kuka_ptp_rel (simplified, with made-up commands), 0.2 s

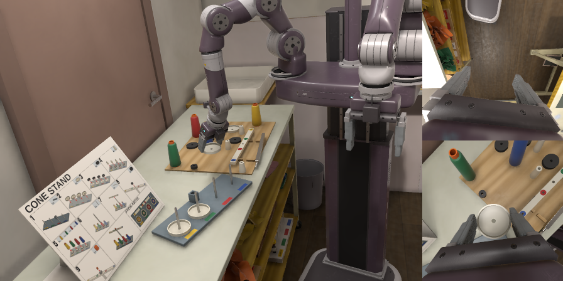R joints 43 25 64 94 -113 31 4, 199 -461 137, -20 -45 -87, -91 40 0, 72. L joints -1 26 9 103 0 43 1, 458 181 346, 0 0 -100, 0 100 0, 94. Torso joints 888. Base. Camera 1331 353 795, -74 -53 -42, -52 84 -13

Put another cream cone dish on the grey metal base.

R: PTP_REL {A1 -10.97, A2 0.25, A3 -3.63, A4 5.19, A5 7.65, A6 -0.14, A7 3.82}
R: GRIP(70.3)
L: PTP_REL {A1 0.00, A2 -0.33, A3 0.79, A4 -0.44, A5 0.00, A6 -0.02, A7 0.01}
